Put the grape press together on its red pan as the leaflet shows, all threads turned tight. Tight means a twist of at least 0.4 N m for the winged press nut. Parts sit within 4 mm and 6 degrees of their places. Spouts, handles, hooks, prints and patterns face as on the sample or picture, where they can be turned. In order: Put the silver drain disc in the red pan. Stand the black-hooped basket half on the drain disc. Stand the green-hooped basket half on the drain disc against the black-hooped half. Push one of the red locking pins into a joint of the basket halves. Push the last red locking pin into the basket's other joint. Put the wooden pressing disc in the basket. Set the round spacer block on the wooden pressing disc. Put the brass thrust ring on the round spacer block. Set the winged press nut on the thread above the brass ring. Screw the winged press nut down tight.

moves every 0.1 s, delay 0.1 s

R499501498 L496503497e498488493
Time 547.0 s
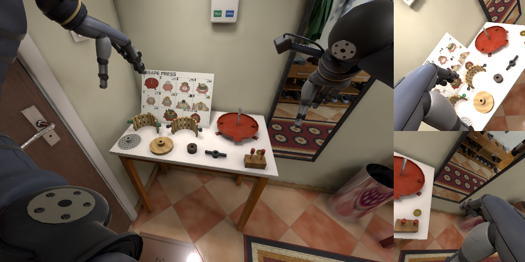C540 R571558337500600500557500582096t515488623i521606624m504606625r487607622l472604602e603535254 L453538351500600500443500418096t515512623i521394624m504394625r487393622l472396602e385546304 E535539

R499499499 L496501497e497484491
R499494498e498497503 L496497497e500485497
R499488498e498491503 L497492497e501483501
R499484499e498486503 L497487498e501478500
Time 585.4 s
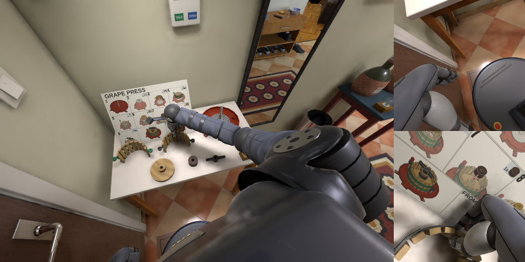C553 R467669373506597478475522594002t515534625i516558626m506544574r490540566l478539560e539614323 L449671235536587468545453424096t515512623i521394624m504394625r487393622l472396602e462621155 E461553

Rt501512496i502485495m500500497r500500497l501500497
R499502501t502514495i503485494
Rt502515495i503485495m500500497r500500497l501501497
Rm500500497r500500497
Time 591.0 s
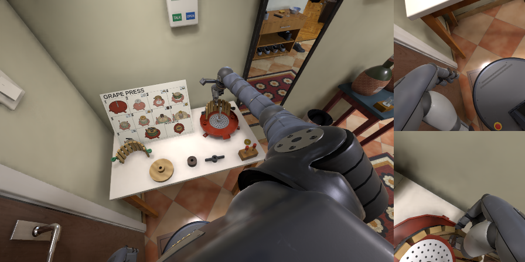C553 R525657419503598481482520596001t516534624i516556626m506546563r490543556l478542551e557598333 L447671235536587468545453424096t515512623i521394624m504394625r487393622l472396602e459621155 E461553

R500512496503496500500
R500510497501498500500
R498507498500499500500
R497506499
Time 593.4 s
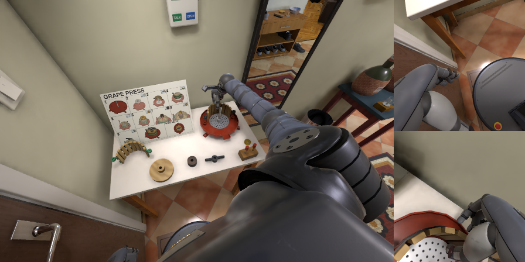C553 R526662418503599484477516596026t515518624i515576626m507544574r490540564l479539559e559601331 L447671235536587468545453424096t515512623i521394624m504394625r487393622l472396602e459621155 E461553

R498485499
R498476498
R500465495r500500501e527484499
R501456490
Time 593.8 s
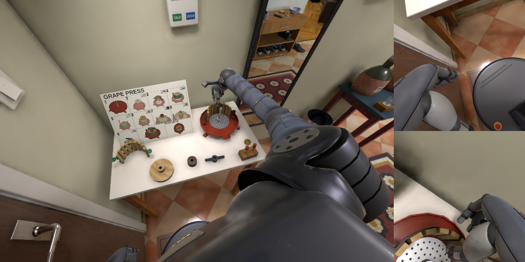C553 R526653418503599485477516596026t515518624i515576626m507544574r490540565l479539560e561599331 L447671235536587468545453424096t515512623i521394624m504394625r487393622l472396602e459621155 E461553

R501451486
R501450484499499500500
R495453482498499500500
R485457479
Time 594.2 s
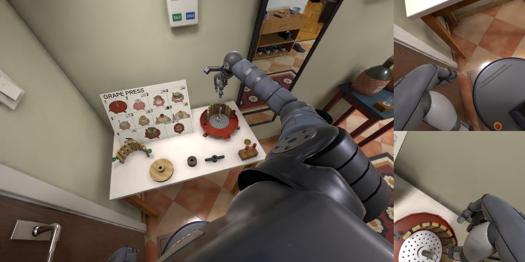C553 R526629410503599485476516596026t515518624i515576626m507544574r490540566l479539560e572590331 L447671235536587468545453424096t515512623i521394624m504394625r487393622l472396602e459621155 E461553

R472468477498500499500
R459483476
R451500476498499500500
R450511479498499500500
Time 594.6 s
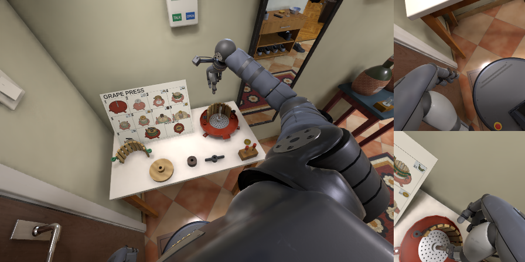C553 R514619401504599484476517596026t515518624i515576626m507544574r490540566l479539560e570589333 L447671235536587468545453424096t515512623i521394624m504394625r487393622l472396602e459621155 E461553

R450516481
R450518481498500500500
R450519481
R451519481
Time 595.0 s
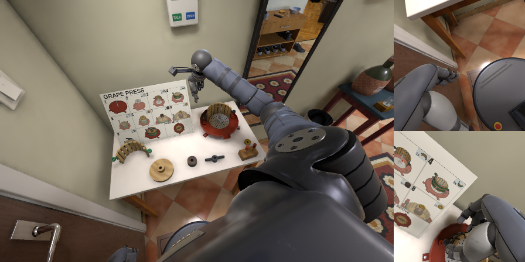C553 R493625392504598482476519595026t515518624i515576626m507544574r490540566l479539560e557596335 L447671235536587468545453424096t515512623i521394624m504394625r487393622l472396602e459621155 E461553

R450519481
R450519481499500499500
R451518482
R451518482499500500500
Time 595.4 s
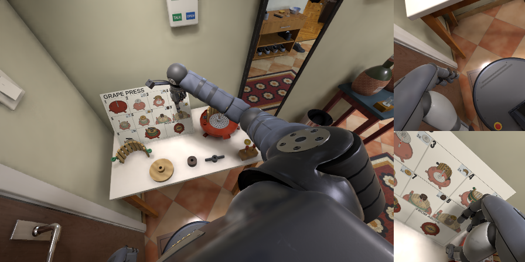C553 R472632383505598481476520595026t515518624i515576626m507544574r490540566l479539560e541602334 L447671235536587468545453424096t515512623i521394624m504394625r487393622l472396602e459621155 E461553

R450518481
R450518481e483505495
R451519482
R452519482499500500500
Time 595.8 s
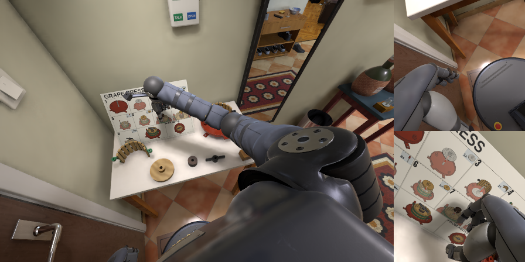C553 R453639375506598480476520595026t515518624i515576626m507544574r490540566l479539560e527605332 L448671235536587468545453424096t515512623i521394624m504394625r487393622l472396602e461621155 E461553

R454520481
R456519481
R458520481500499501500
R460521482
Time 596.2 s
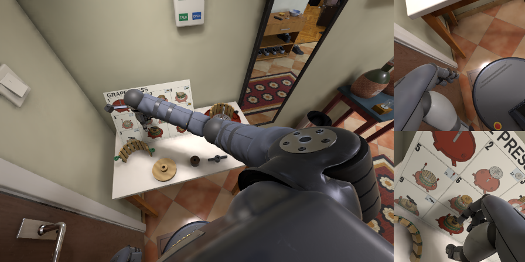C553 R438647367506598479476522594026t515518624i515576626m507544574r490540566l479539560e518606328 L453672236537587468544453424096t515512623i521394624m504394625r487393622l472396602e469621156 E461553

R466521483499500501500
R471519485
R475516488
R481512492
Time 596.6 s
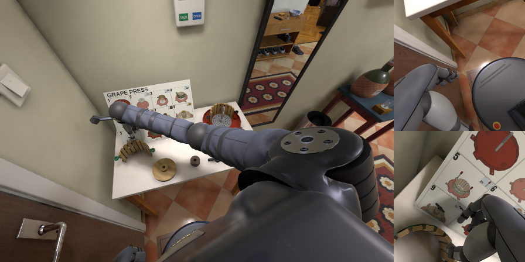C553 R423656360506597478475523594026t515518624i515576626m507544574r490540566l479539560e503605321 L454671236536587468545453424096t515512623i521394624m504394625r487393622l472396602e469620156 E461553

R488507496
R496504498
hold
hold
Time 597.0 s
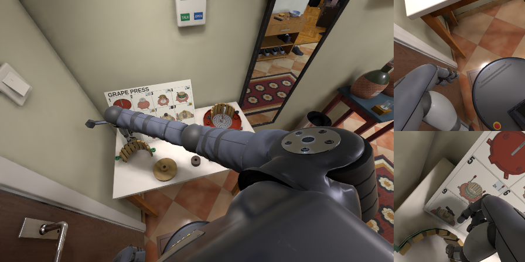C553 R420658358506597478475523594026t515518624i515576626m507544574r490540566l479539560e500604319 L455671236537587468544453424096t515512623i521394624m504394625r487393622l472396602e471620156 E461553

hold
R498504499t500505500i500493499
R499508499
R500514500t500505500i500494500
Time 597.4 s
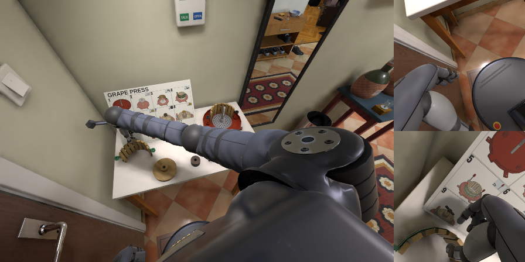C553 R420659358505597478475523594022t515521624i515572625m507544574r490540566l479539560e500604319 L455671236536587468545453424096t515512623i521394624m504394625r487393622l472396602e470620156 E461553

R501518500t500504500i500496500
R500520500t500504500i500495500
R499519500t500504500i501495500
R498515500t500504500i501495500
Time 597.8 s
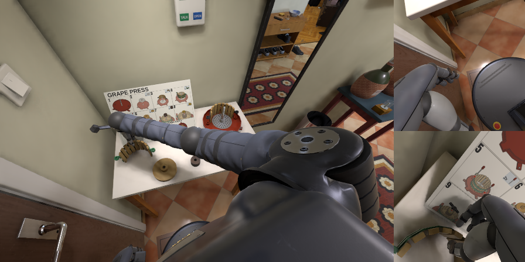C553 R420666358506597478475523594014t515526624i515566625m507544574r490540566l479539560e499605317 L455671236536587468545453424096t515512623i521394624m504394625r487393622l472396602e470620156 E461553

R499510500t500505500i501495500
R499506500t500505500i500495500
R500503500t500504500i500495500
Rt499505500i500495500
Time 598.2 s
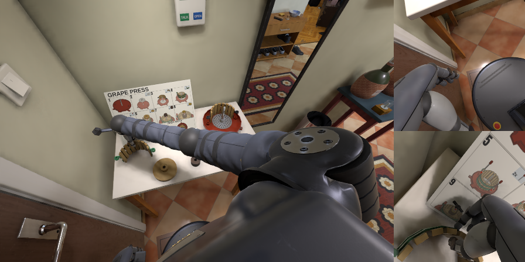C553 R420669358506597478475523594005t515532624i516560626m507544574r490540566l479539560e498605316 L455671236536587468545453424096t515512623i521394624m504394625r487393622l472396602e470620156 E461553

Rt499505500i500495500
Rt500501499i500498499
R500501500t501506498i501493497m500500499r500501499l500500499
Rt501512496i502488495m500500497r500500497l501500497
Rt501515495i502486495
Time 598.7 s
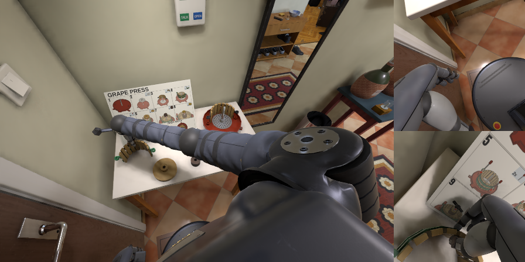C553 R420669358506597478475523594001t515534624i516557625m507544573r490540565l479539558e498605316 L455671236536587468545453424096t515512623i521394624m504394625r487393622l472396602e470620156 E461553

R499500500m500500497r500500497l501501497
R500495500500499500500m500500497r500500497l501500497
R501489500500498500500m500500497r500500497l500500498
R507482501500492500500t502513496m500500497r500500497l500500498e517501513
